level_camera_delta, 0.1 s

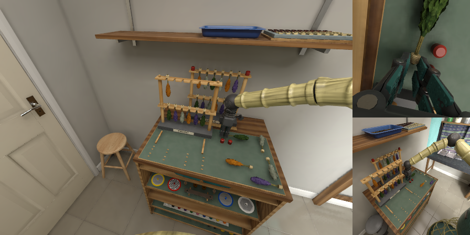R 303 600 633, 0 100 1, -28 1 -96, 16. Camera 648, 0 60 80, 100 0 0

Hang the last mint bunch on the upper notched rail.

R501475497507509502498
